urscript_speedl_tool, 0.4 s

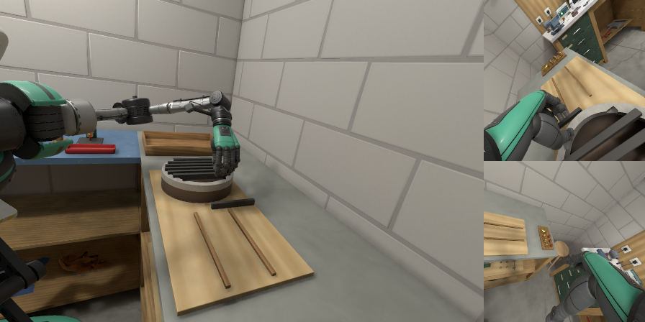R -275 45 217, 0 100 0, 95 0 -30, 96, tips 15 -12 123, 21 106 124, 4 106 125, -13 107 122, -28 104 102. L -36 273 669, 0 100 -1, -35 1 94, 22, tips 15 -28 124, 21 -65 126, 4 -65 125, -12 -65 122, -28 -66 109. Camera 1239, 5 33 94, 99 -15 0

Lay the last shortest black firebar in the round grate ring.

speedl(in_tool([0.000, 0.000, 0.000, 0.00, 0.00, 0.00]), a=5) # right
rq_move(0) # right
set_thumb([0.000, 0.000, 0.000]) # right
set_index([0.000, 0.000, 0.000]) # right
set_middle([0.000, 0.000, 0.000]) # right
set_ring([0.000, 0.000, 0.000]) # right
set_little([0.000, 0.000, 0.000]) # right
speedl(in_tool([-0.095, -0.104, 0.100, -0.01, 0.02, -0.07]), a=5) # left
rq_move(200) # left
set_thumb([0.000, 0.000, 0.000]) # left
set_index([0.000, 0.003, 0.000]) # left
set_middle([0.000, 0.000, 0.000]) # left
set_ring([0.000, 0.000, 0.000]) # left
set_little([0.000, 0.000, 0.000]) # left
